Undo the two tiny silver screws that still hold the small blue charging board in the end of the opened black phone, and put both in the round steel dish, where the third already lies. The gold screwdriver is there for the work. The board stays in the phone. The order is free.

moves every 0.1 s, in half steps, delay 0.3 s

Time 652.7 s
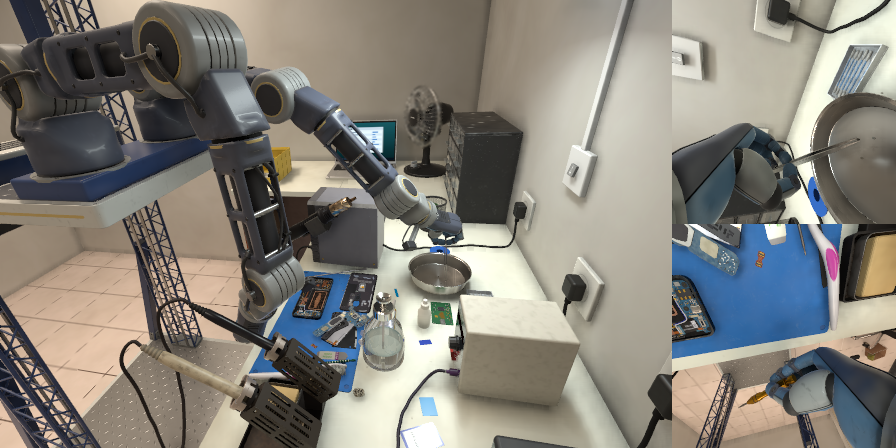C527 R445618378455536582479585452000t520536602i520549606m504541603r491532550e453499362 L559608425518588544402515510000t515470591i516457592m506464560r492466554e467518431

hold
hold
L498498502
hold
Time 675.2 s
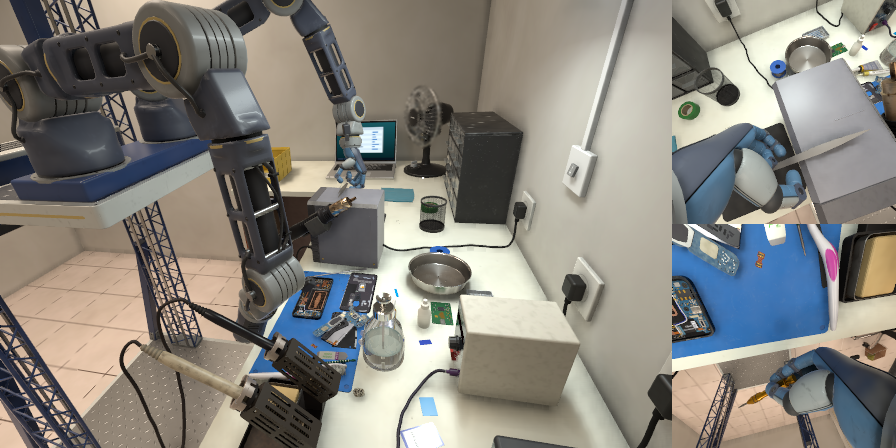C527 R445618378455536582479585452000t520536602i520549606m504541603r491532550e453499362 L498586473437570466425434501014t514479590i514442592m505463562r492466556e469468473

L498498500508500527500
L498500500506500527500
L498500500508500527500
L498500500508500527500
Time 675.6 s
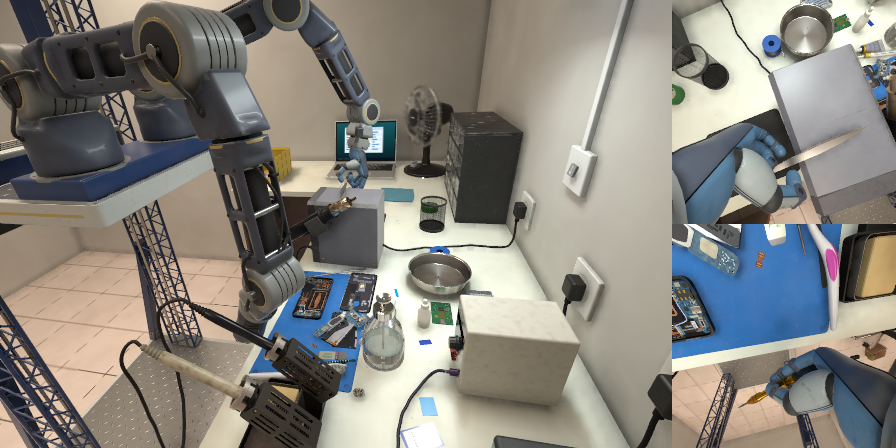C527 R445618378455536582479585452000t520536602i520549606m504541603r491532550e453499362 L497586473424558470441419496014t514479590i514442592m505463562r492466556e472476465

L500498500508500527500
L500500500506500529500
L498500500506500527500
L498500500508500525500
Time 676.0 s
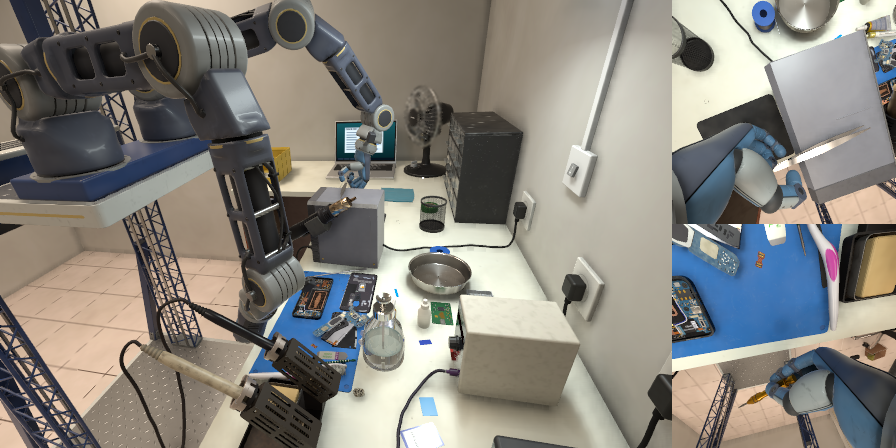C527 R445618378455536582479585452000t520536602i520549606m504541603r491532550e453499362 L497585473414542473459409491014t514479590i514442592m505463562r492466556e474485462

L500498500507500523500
L498500498505500518500
L498500500502500512500
L498498500501500506500
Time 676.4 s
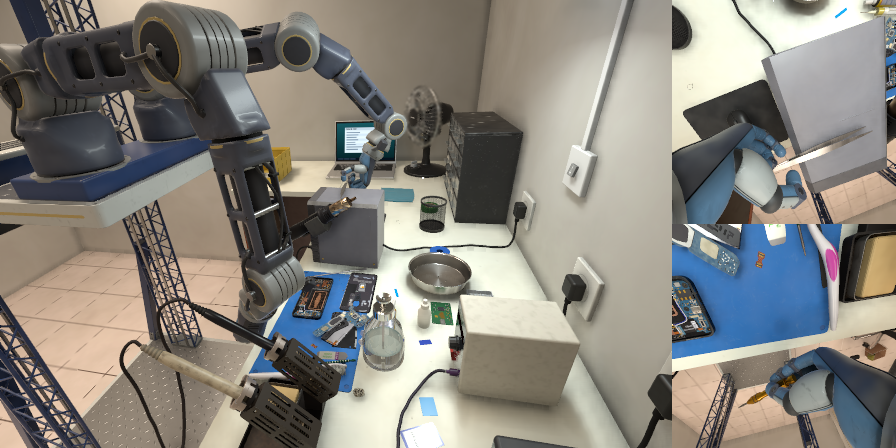C527 R445618378455536582479585452000t520536602i520549606m504541603r491532550e453499362 L497585473407525475478404485014t514479590i514442592m505463562r492466556e476497462

hold
hold
hold
L500498498t500495500i501505500
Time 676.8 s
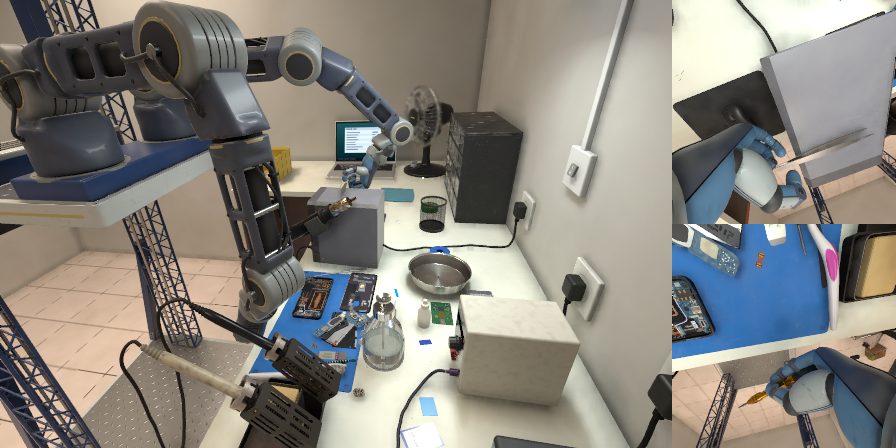C527 R445618378455536582479585452000t520536602i520549606m504541603r491532550e453499362 L497585473405519475485402484014t514479590i514442592m505463562r492466556e476500463

hold
L499500496i501505500
Li500505500
Lt500499500i500505500
Lt500503500i500505500
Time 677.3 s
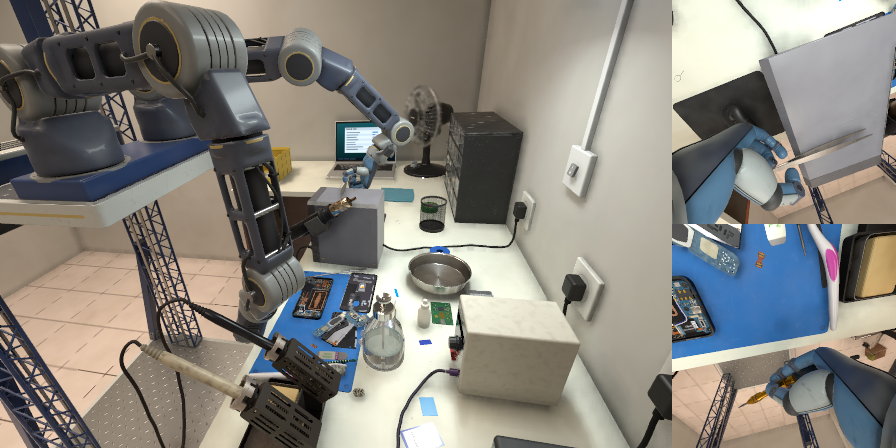C527 R445618378455536582479585452000t520536602i520549606m504541603r491532550e453499362 L497585473405519475485402484008t514475590i515446592m505463562r492466556e476500463

Lt500504500i501506500
Li501506500
Li501506499
Lt500497499i500502498r500500499
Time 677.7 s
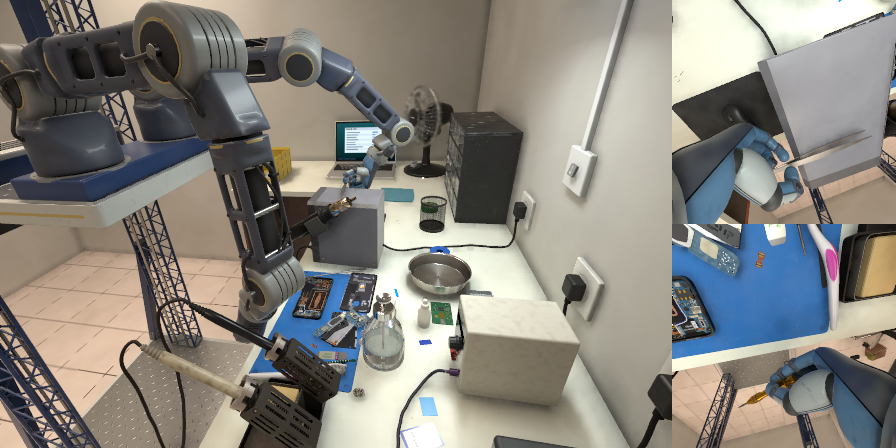C527 R445618378455536582479585452000t520536602i520549606m504541603r491532550e453499362 L497585472405519475485402484006t514476590i515452592m505463562r492466556e476501463

Lt500495500i500502499r501500500
Lr501500500
Lt500496500r500500501
Lt500495500r499500500
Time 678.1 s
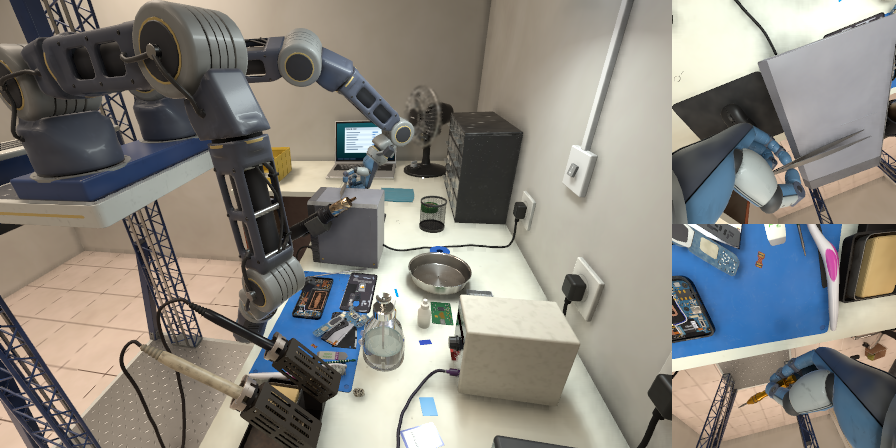C527 R445618378455536582479585452000t520536602i520549606m504541603r491532550e453499362 L497585472405519475485402484003t514476590i516457591m505463562r492466555e476501463

Lt500494500
Lt500499500
Lt501499499i501503499m500500499r500500498
Li501503498m500500497
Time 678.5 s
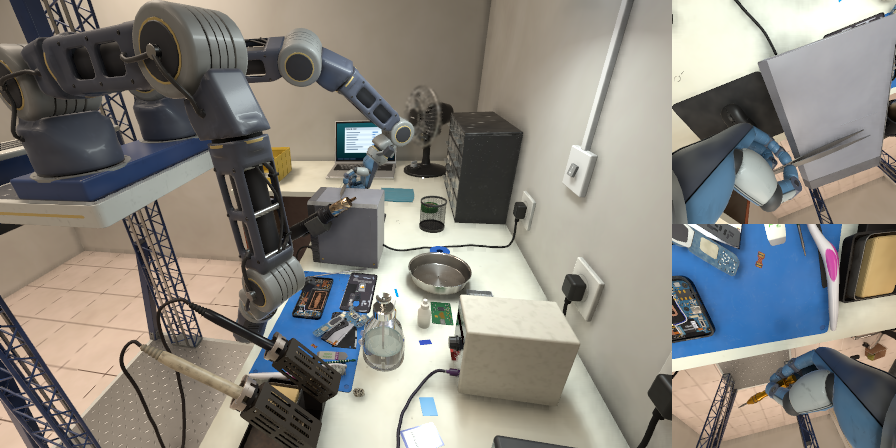C527 R445618378455536582479585452000t520536602i520549606m504541603r491532550e453499362 L497585472405519475485402484000t514471591i516457592m505463562r492466556e476501463

Lt501498499i501504498r500500497
Lt500497499m500500497
Lm500500498
Li500502499r500499498
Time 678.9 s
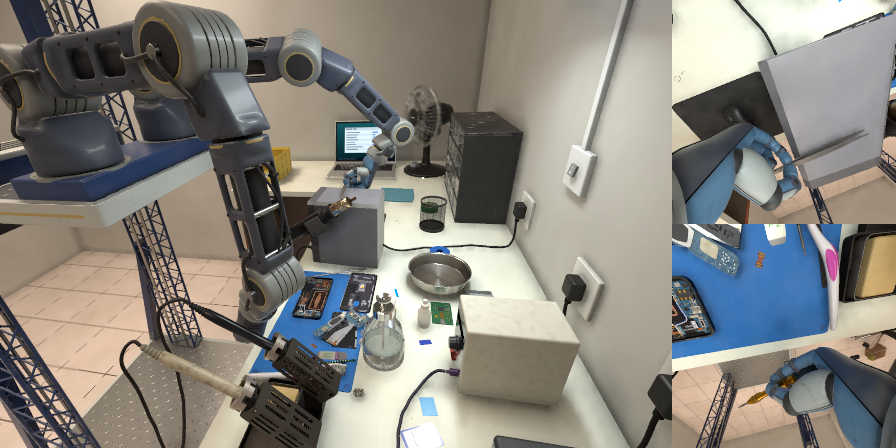C527 R445618378455536582479585452000t520536602i520549606m504541603r491532550e453499362 L497585472405519475485402484000t515471590i517458591m505463560r491466553e476501463

L498496500m500500499
L498492500500500498500m500500499
L498488500499500496500
L500484500496500488500m500500499
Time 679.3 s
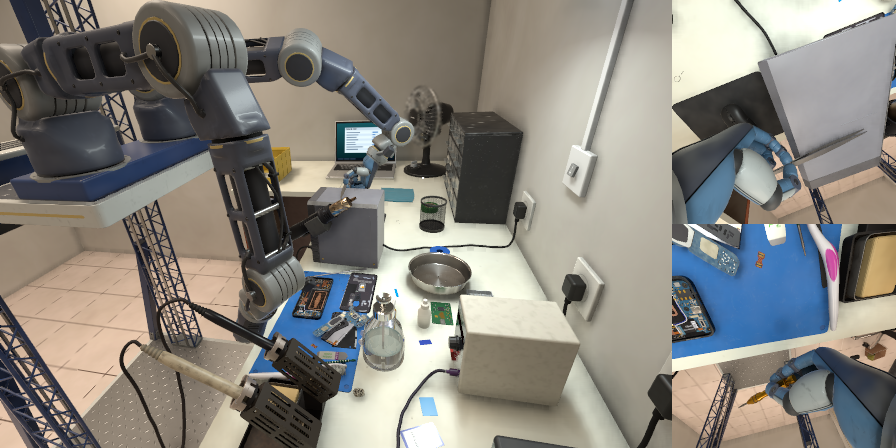C527 R445618378455536582479585452000t520536602i520549606m504541603r491532550e453499362 L497585472405519475485402484000t515470590i517458591m505463558r491466551e476501463

L504482499495500480500
L508482499494500473500
L510484497493502469500
L510486497493500467500
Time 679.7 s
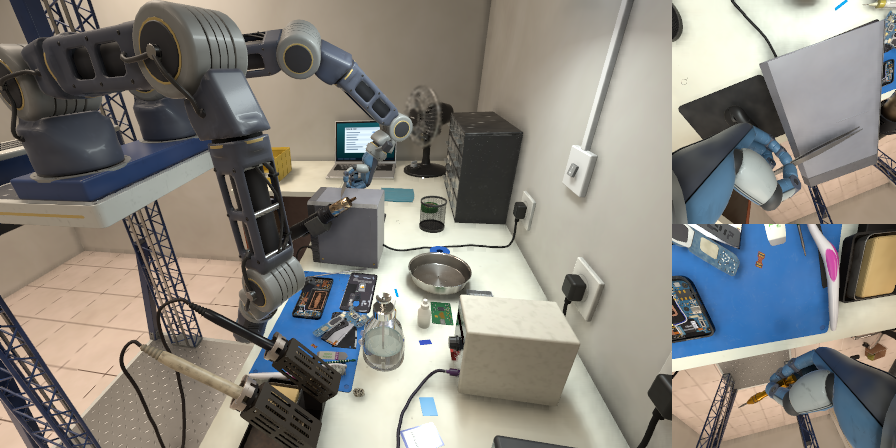C527 R445618378455536582479585452000t520536602i520549606m504541603r491532550e453499362 L498582472407526474477404486000t515470591i517458591m505463557r491465551e475493462

L512488496493500467500
L512490498493500465500
L512492496493500465500e484452502
L514492496493500467500
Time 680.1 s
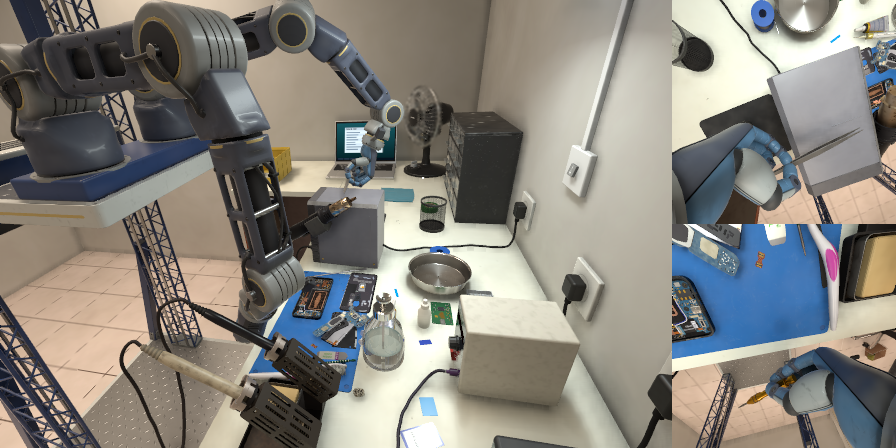C527 R445618378455536582479585452000t520536602i520549606m504541603r491532550e453499362 L501580471416546473454411491000t515470591i517458591m505463557r491465551e473480462

L514494496493500467500
L514494496493500467500
L513496494493500467500
L514496496493500467500
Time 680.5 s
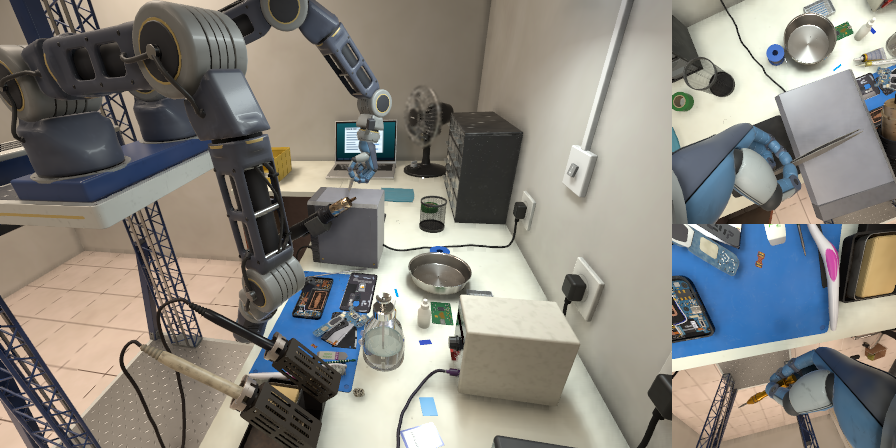C527 R445618378455536582479585452000t520536602i520549606m504541603r491532550e453499362 L504580470428563471436424494000t515470591i517458591m505463557r491465551e470473463

L512496496493500467500
L512496496493500465500
L512496496493500465500
L512496496491500467500
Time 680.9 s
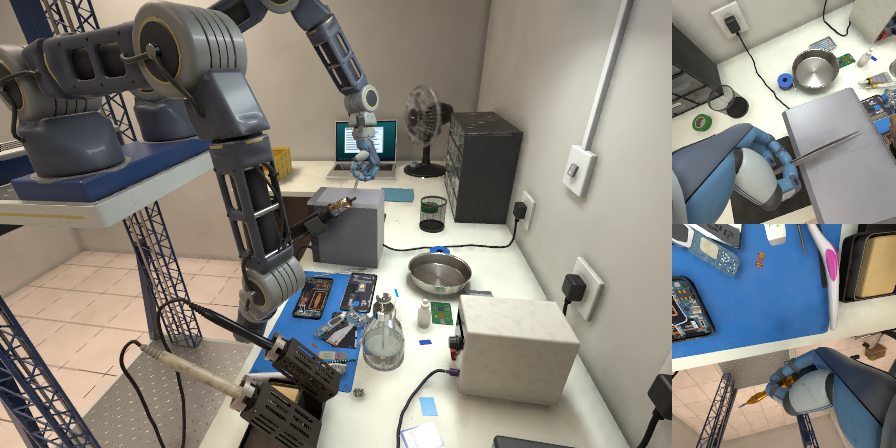C527 R445618378455536582479585452000t520536602i520549606m504541603r491532550e453499362 L509580469448579467417444498000t515470591i517458591m505463557r491465551e466463472

L512498496491500469500
L510500497494500471500
L503504495495500477500
L503500495495500479500e452582655
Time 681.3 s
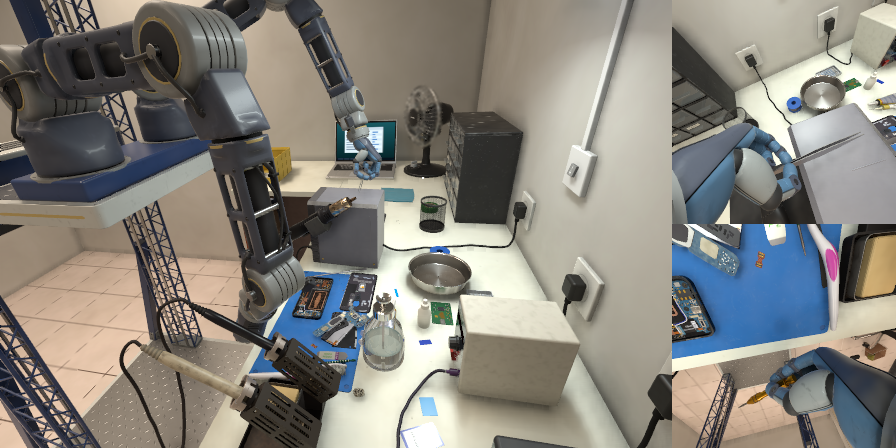C527 R445618378455536582479585452000t520536602i520549606m504541603r491532550e453499362 L512580468469587462406467501000t515470591i517458591m505463557r491465551e462461493

L510494497494500475500e438618658
L514492500493500467500
L516492500491500465500
L514494496491500467500
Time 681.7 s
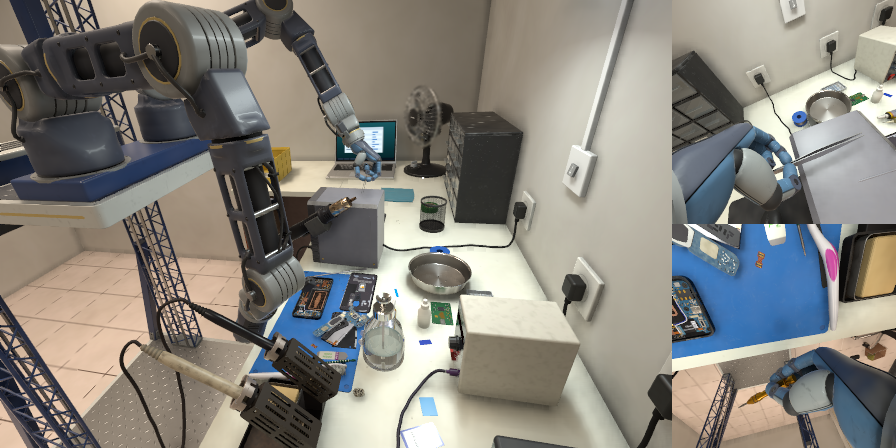C527 R445618378455536582479585452000t520536602i520549606m504541603r491532550e453499362 L514581467484590459401484502000t515470591i517458591m505463557r491465551e451478526

L510498497494500475500
L506498497495498482500
L502498498497498490500
hold
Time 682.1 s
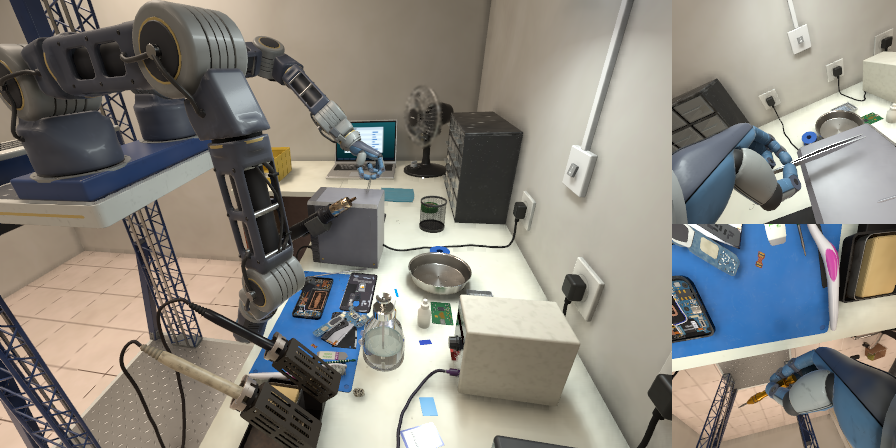C527 R445618378455536582479585452000t520536602i520549606m504541603r491532550e453499362 L518580467505589455400507502000t515470591i517458591m505463557r491465551e440502541

L498500500500500498500
hold
hold
hold
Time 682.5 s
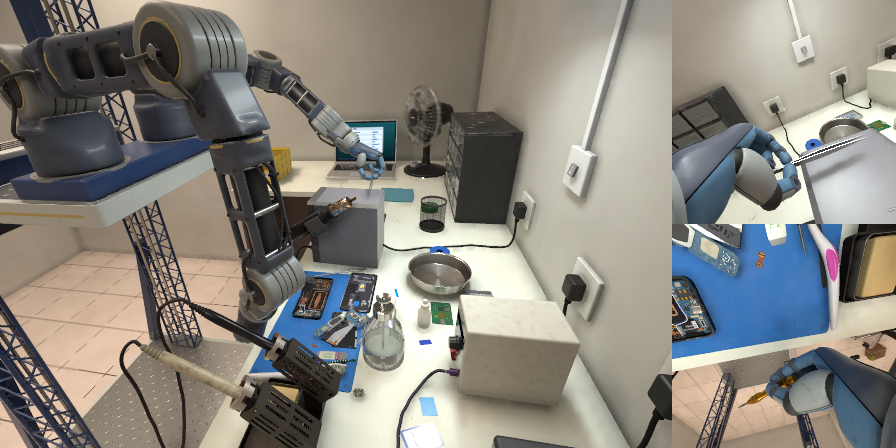C527 R445618378455536582479585452000t520536602i520549606m504541603r491532550e453499362 L519580466510588454401511501000t515470591i517458591m505463557r491465551e437507543

hold
L498498498
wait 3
L508490503
L523484509500502502500
L541482516499504506500
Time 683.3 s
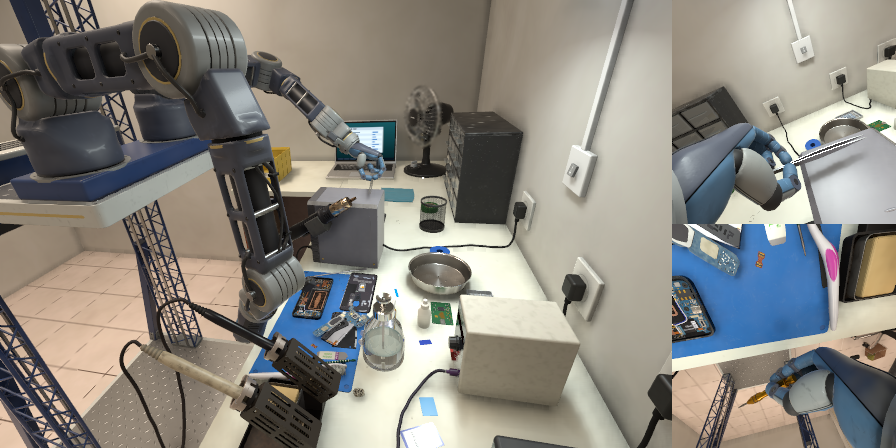C527 R445618378455536582479585452000t520536602i520549606m504541603r491532550e453499362 L519580466510588454401512501000t515470591i517458591m505463557r491465551e437508543

L552486523499504508500
L557494530498506512500
L560502536496506515500
L556518536496506513500
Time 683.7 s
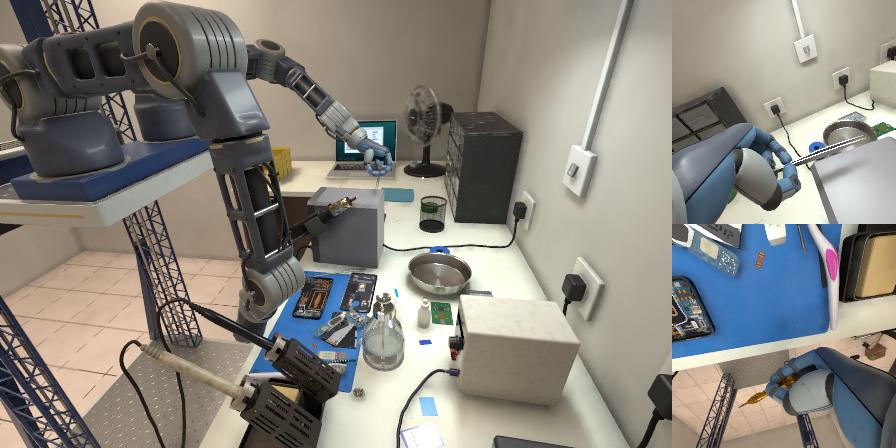C527 R445618378455536582479585452000t520536602i520549606m504541603r491532550e453499362 L527577469505588453400508503000t515470591i517458591m505463557r491465551e445496537

L540546529497506510500
L523570519499504508500
L510580511
L501584506500500502500t501497498
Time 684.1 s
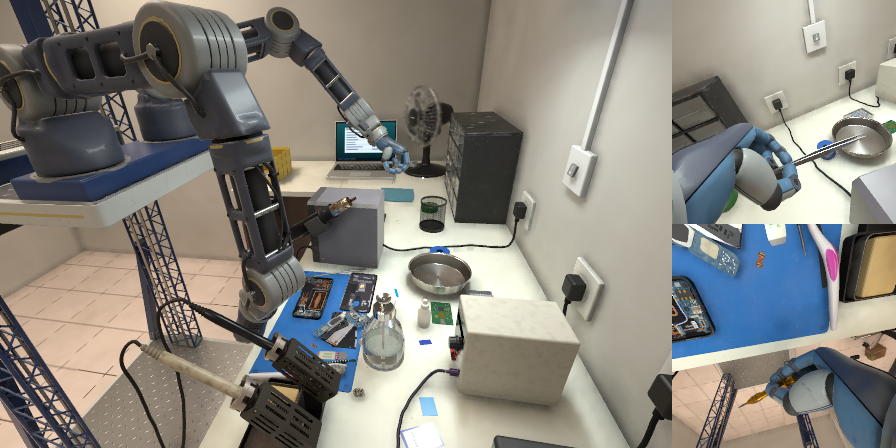C527 R445618378455536582480585452000t520536602i520549606m504541603r491532550e453499362 L538583477494587451400498508000t515470591i517458591m505463557r491465551e460485517

L498584502
L498584500
L498584500
L498580500
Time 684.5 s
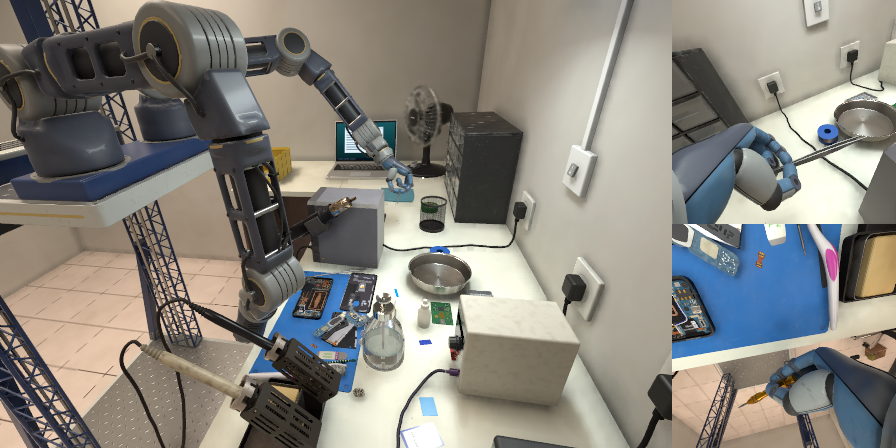C527 R445618378455536582479585452000t520536602i520549606m504541603r491532550e453499362 L540601478491586450401495509000t515470590i517458591m505463557r491465551e464501514

L496576501
L496566499
L498556498
L498542498
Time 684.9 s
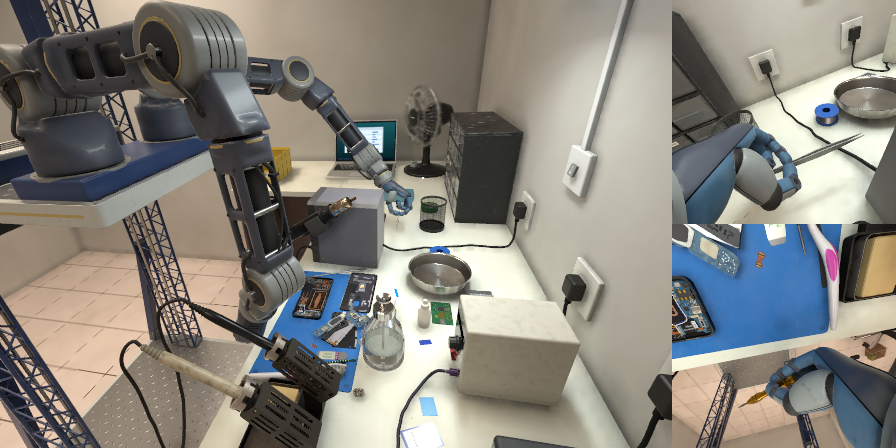C527 R445618378455536582479585452000t520536602i520549606m504541603r491532550e453499362 L540617478491586450401495509000t515470590i517458591m505463557r491465551e464514512

L498530498
L498516500
hold
hold
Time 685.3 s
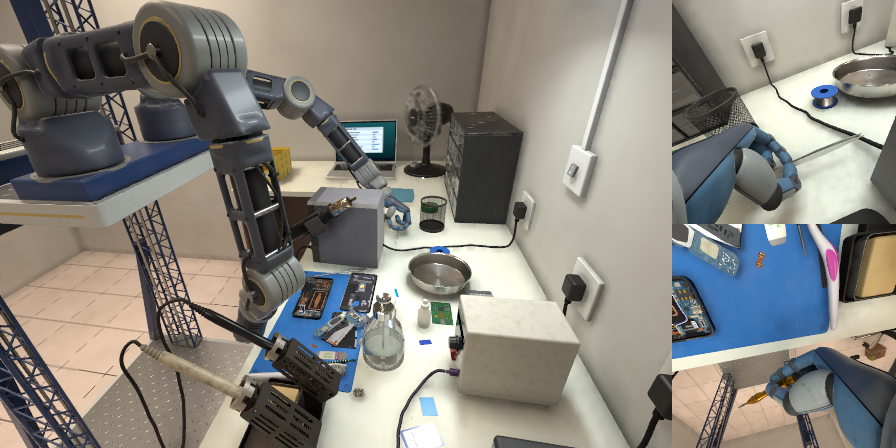C527 R445618378455536582479585452000t520536602i520549606m504541603r491532550e453499362 L540629478491586450401495509000t515470590i517458591m505463557r491465551e464528508

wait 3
L500496500
hold
hold
L498504500499500496500
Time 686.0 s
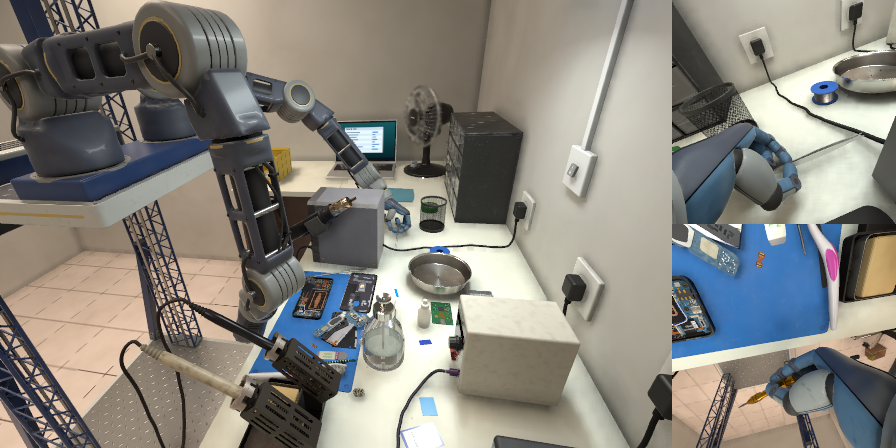C527 R445618378455536582479585452000t520536602i520549606m504541603r491532550e453499362 L540630478492587451400495509000t515470590i517458591m505463557r491465551e464529507

L496510501499500492500
L496510499
L495506493
L496502486
